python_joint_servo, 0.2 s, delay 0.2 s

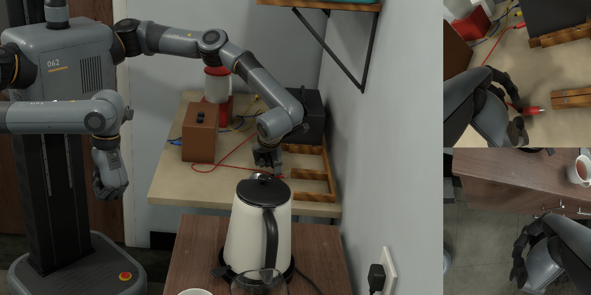R joints 72 63 -61 93 -97 97 -144, 503 -170 105, -55 -18 -82, 83 4 -56, 0, tips 17 40 107, 24 50 109, 6 44 72, -13 40 65. L joints 88 45 -107 44 -78 100 -9, 624 328 23, 20 14 -97, 90 -42 12, 12, tips 17 -27 108, 26 -66 109, 6 -44 75, -13 -40 67. Torso joints 578. Base. Camera 1423 -713 798, -61 63 -48, 70 72 5
right.servo_j([1.258, 1.100, -1.069, 1.620, -1.691, 1.685, -2.514])
right.gripper.move(0.000)
right.move_thumb(0.017, 0.040, 0.107)
right.move_index(0.024, 0.050, 0.109)
right.move_middle(0.006, 0.044, 0.072)
right.move_ring(-0.013, 0.040, 0.065)
left.servo_j([1.538, 0.792, -1.871, 0.766, -1.364, 1.737, -0.163])
left.gripper.move(0.012)
left.move_thumb(0.017, -0.027, 0.108)
left.move_index(0.026, -0.066, 0.109)
left.move_middle(0.006, -0.044, 0.075)
left.move_ring(-0.013, -0.040, 0.067)
torso.move(0.578)
base.move(0.000, 0.000, 0.000)

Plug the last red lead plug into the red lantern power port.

right.move_thumb(0.018, 0.042, 0.106)
right.move_index(0.024, 0.048, 0.108)
right.move_middle(0.006, 0.044, 0.069)
right.move_ring(-0.013, 0.041, 0.062)
left.servo_j([1.521, 0.785, -1.873, 0.740, -1.365, 1.727, -0.175])
left.move_thumb(0.017, -0.026, 0.108)
left.move_index(0.025, -0.066, 0.109)
left.move_middle(0.006, -0.043, 0.074)
left.move_ring(-0.013, -0.041, 0.066)
